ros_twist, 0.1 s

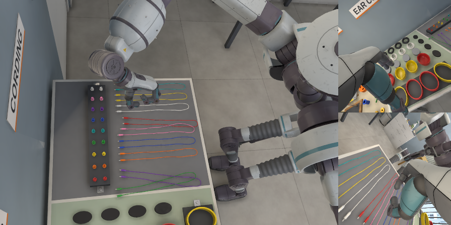R 656 -72 107, -12 34 -93, -97 -23 4, 12, tips 24 33 133, 26 76 135, 9 54 93. L 435 518 252, 0 0 -100, -100 0 0, 119, tips 21 14 152, 30 -130 154, 6 -130 154. Base. Camera 805 437 1068, -22 -44 -87, -98 11 19

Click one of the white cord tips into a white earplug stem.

right_twist: {linear: {x: 0.036, y: -0.021, z: -0.036}, angular: {x: -0.70, y: -0.38, z: 0.93}}
right_gripper: {position: 0.005}
right_thumb: {thumb_x: 0.004, thumb_y: 0.033, thumb_z: 0.000}
right_index: {index_x: 0.000, index_y: 0.000, index_z: 0.000}
right_middle: {middle_x: 0.000, middle_y: 0.000, middle_z: 0.000}
left_twist: {linear: {x: 0.000, y: 0.000, z: 0.000}, angular: {x: 0.00, y: 0.00, z: 0.00}}
left_gripper: {position: 0.119}
left_thumb: {thumb_x: 0.000, thumb_y: 0.000, thumb_z: 0.000}
left_index: {index_x: 0.000, index_y: 0.000, index_z: 0.000}
left_middle: {middle_x: 0.000, middle_y: 0.000, middle_z: 0.000}
cmd_vel: {linear: {x: 0.000, y: 0.000}, angular: {z: 0.00}}
